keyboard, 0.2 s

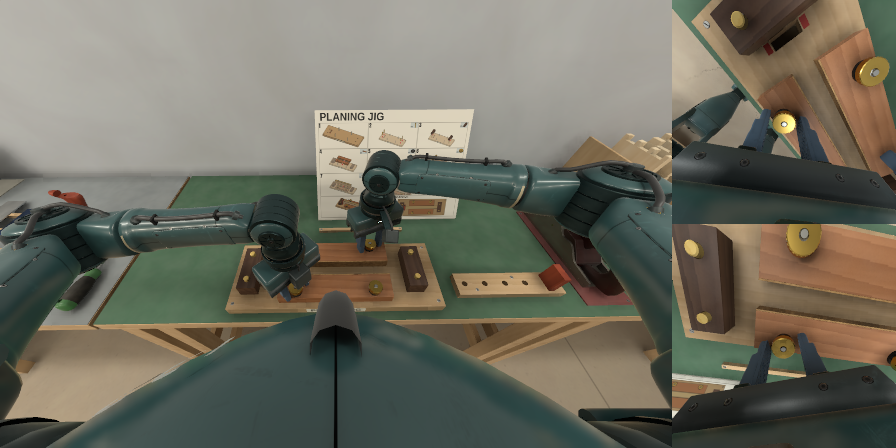R 82 445 326, 0 100 -1, -92 0 -39, 38. L -85 443 211, 0 100 0, 71 0 70, 38. Base. Head 0 49. Camera 510, 0 75 66, 100 0 0

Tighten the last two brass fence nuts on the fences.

R> q21 x38 L> q21 x38
